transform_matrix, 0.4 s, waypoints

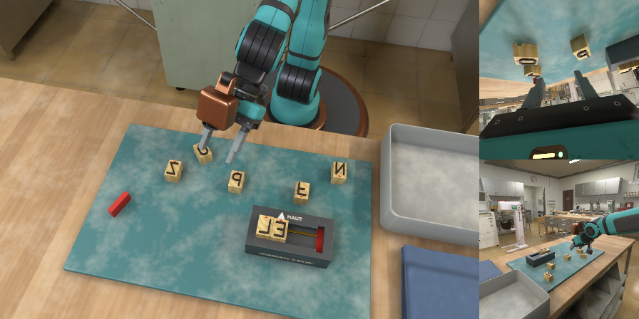R 638 -85 88, 69 -19 -70, 27 96 0, 58. Camera 1080 98 745, -54 -17 -82, -30 95 1
matrix: -0.669 0.269 0.693 0.638 0.190 0.963 -0.190 -0.085 -0.718 0.004 -0.696 0.088; gripper: 0.058

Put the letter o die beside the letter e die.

matrix: -0.509 0.681 0.526 0.610 0.465 0.732 -0.497 -0.126 -0.724 -0.008 -0.690 0.073
